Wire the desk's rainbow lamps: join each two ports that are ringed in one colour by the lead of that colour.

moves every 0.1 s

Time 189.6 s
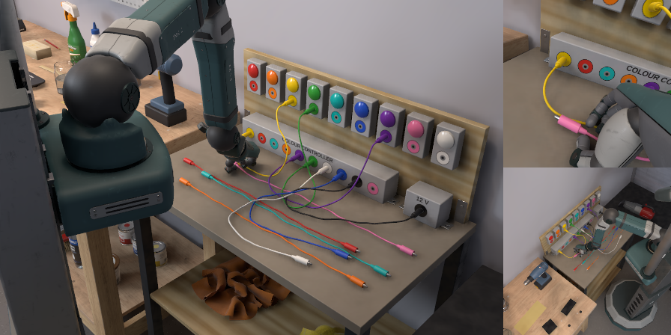C530 R490697587475591534579500561006t518531606i518562606m506544574e475565533

Rt500505500i500498503
Ri500497502
Ri500496501
R498503501t500502500i500496501
Ri500498501
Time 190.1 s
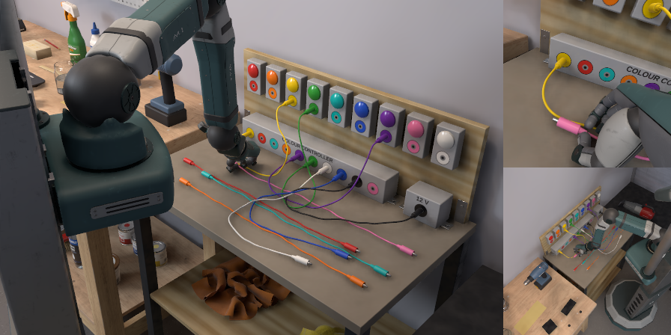C530 R491697588475591534579500561000t518536606i518558607m506544574e475565533

Rt500502500i500501501
Rt500499499i500499500
Rt501502498i501495499m500500498
Rt500503500i500501501m500500501
Rm500500501
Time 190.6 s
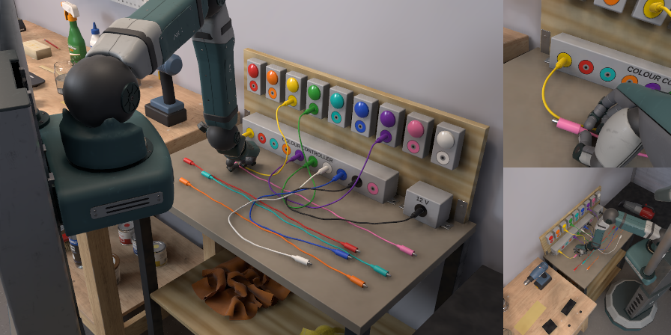C530 R490697588475591534579500561000t518538606i519556607m506543573e475565533

Rt499500500i500499500m500500501
Rt501503497i501495498m500500497
Rt501507495i501491496
Ri501491497m500500497
R499500499m500500497
